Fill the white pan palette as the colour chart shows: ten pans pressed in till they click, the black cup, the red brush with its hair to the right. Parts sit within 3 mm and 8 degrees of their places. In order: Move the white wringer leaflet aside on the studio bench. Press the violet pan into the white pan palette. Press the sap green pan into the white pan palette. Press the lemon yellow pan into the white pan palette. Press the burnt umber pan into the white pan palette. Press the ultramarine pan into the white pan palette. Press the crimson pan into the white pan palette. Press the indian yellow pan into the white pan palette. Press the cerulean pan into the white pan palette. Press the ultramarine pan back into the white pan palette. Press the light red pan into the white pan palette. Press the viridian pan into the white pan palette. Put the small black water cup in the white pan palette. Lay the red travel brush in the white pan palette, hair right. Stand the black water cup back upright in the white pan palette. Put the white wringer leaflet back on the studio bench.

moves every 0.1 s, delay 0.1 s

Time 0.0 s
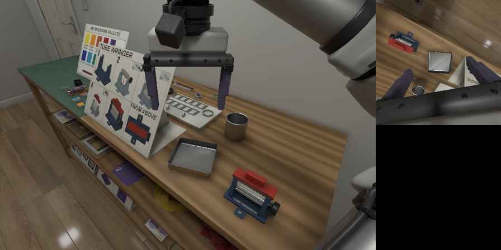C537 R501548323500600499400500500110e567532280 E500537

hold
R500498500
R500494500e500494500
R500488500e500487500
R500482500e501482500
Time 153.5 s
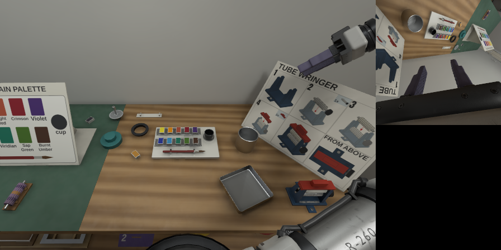C545 R579566367431570518435450443051e581555280 E500545

B502460501
B502458501
B502458502
B502458502
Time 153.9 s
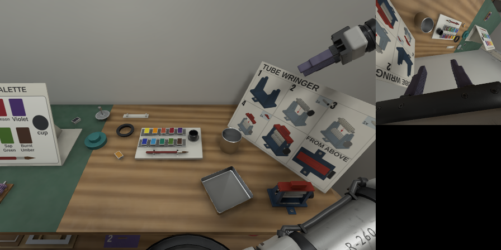C545 R579566367431570518435450443051e581554280 E500545

B502460501
B502462501
B502464501
B502468501
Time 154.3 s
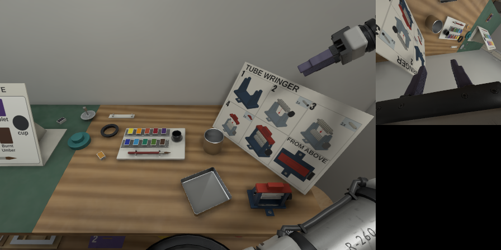C545 R579566367431570518435450443051e581554280 E500545

B501473501
B501478501
B501483501
B501489500
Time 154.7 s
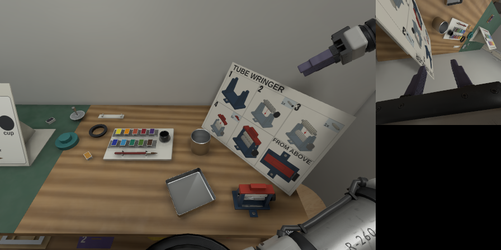C545 R579566367431570518435450443051e581554280 E500545

hold
hold
hold
hold
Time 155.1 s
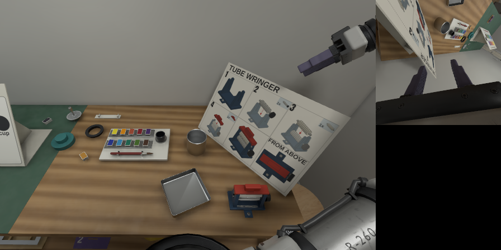C545 R579566367431570518435450443051e581554280 E500545

hold
hold
hold
R500493501
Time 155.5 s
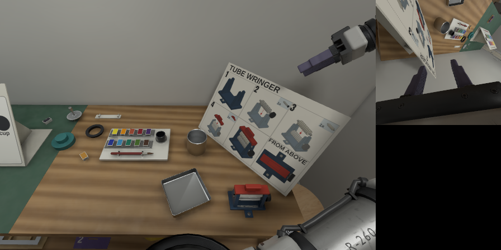C545 R579566367431570518435450443051e581554280 E500545

R500490502
R499500508
R500516515500500500493
R501530520
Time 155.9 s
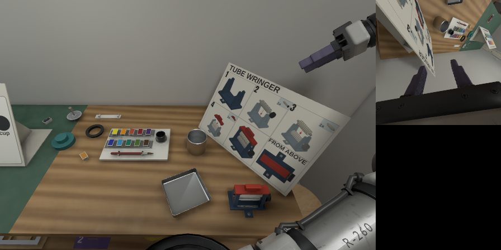C545 R579564368431570518434450443051e580554282 E500545

R500536521
R500533515e499513508
R500524508
R501512502
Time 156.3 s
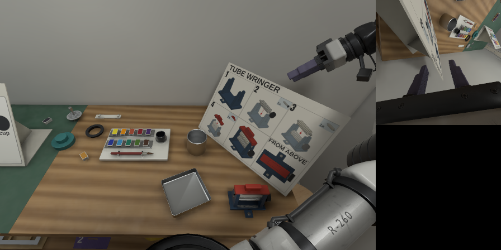C545 R579578376431570518435450443044e579560288 E500545

R500504500
hold
hold
R492509503
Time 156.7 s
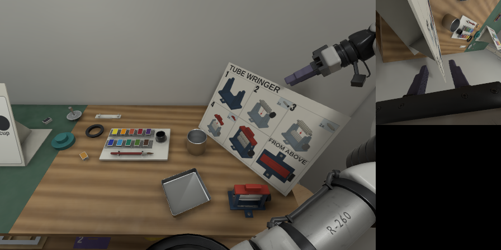C545 R579581377431570518435450443044e579561288 E500545

R483518505500501500500
R478523506
R478522506
R483517505
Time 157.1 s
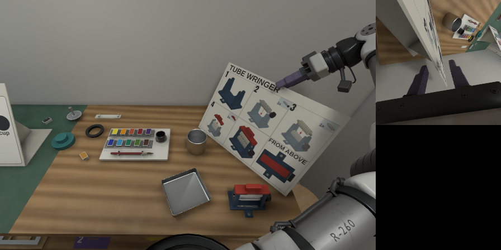C545 R573587378431570518434450444044e582565285 E500545

R490510503
R496504501
hold
R500500500
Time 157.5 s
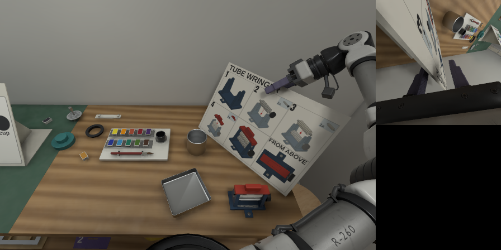C545 R568592380431570518434450444044e583568284 E500545

R500500500500500500460
R500500500500500500460
R500500500500500500460
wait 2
R500500500500500500472
hold
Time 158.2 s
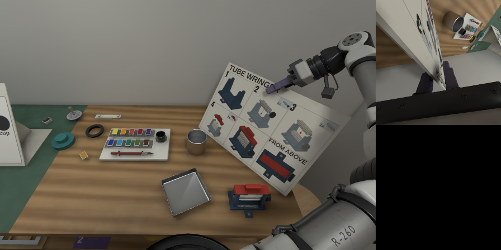C545 R568592380431570518434450444014e583568284 E500545

hold
hold
hold
R500488500e498489500
R500475500
